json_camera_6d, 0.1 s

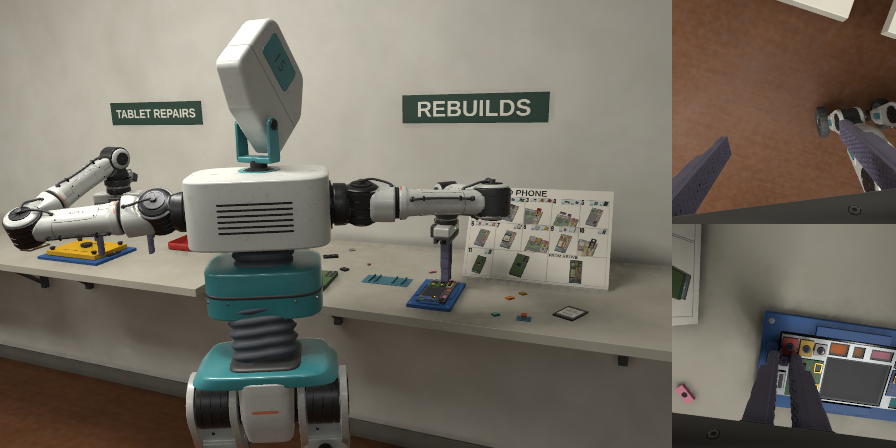R 331 158 1728, 4 97 24, -40 24 -89, 13. L -589 73 1616, 4 97 24, 100 -4 1, 128. Base. Camera 616, -4 -97 -24
{"right": {"position": [0.331, 0.158, 1.728], "rotation": [0.916, 0.064, -0.396, -0.399, 0.236, -0.886], "gripper": 0.013}, "left": {"position": [-0.589, 0.073, 1.616], "rotation": [-0.024, -0.239, 0.971, 0.999, -0.042, 0.015], "gripper": 0.128}, "base": [0.000, 0.000, 0.000]}

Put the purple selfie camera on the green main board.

{"right": {"position": [0.330, 0.146, 1.726], "rotation": [0.916, 0.066, -0.396, -0.400, 0.237, -0.886], "gripper": 0.013}, "left": {"position": [-0.589, 0.073, 1.616], "rotation": [-0.024, -0.239, 0.971, 0.999, -0.042, 0.015], "gripper": 0.128}, "base": [0.000, 0.000, 0.000]}
